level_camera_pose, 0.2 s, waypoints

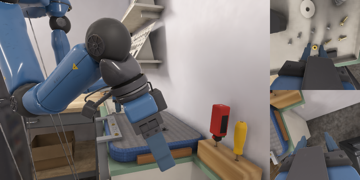R 50 168 276, 42 91 6, 13 0 -99, 64. L -121 350 1108, 9 100 -1, -17 0 -99, 30. Base. Camera 368, 0 17 98, 100 -1 0
R512542319542591506513500401064 L470588527509600499483500401030 B500500500

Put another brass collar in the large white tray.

L470586527
